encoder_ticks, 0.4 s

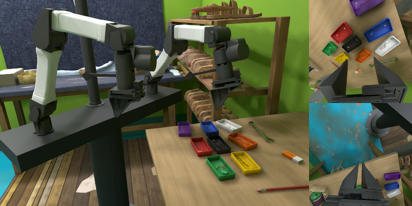R joints 25 21 83 76 90 0, 353 -165 162, 0 -1 -100, -42 91 -1, 10. L joints 14 50 42 71 90 35, 544 150 136, 28 -8 -96, -32 93 -17, 75. Camera 946 -594 449, -66 67 -34, 73 68 -5
2331,2286,2992,2915,3075,2051,10,2211,2622,2521,2858,3069,2443,75

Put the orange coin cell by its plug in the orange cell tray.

done
